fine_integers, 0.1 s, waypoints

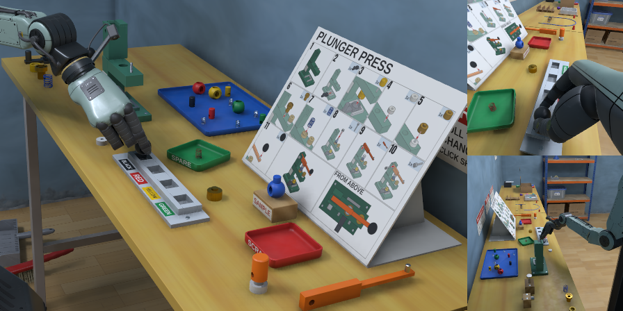R 175 -583 49, 47 -24 -85, -46 -89 0, 8, tips 19 37 148, 21 74 150, 8 54 78, -13 51 69. Camera -740 -1565 623, 71 58 -40, 65 -75 6
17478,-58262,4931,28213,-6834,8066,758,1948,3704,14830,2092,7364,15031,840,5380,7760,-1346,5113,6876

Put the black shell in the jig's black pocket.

17488,-58365,4967,28772,-6825,6807,0,2050,4702,14629,2192,6380,14722,836,5364,7741,-1343,5142,6778
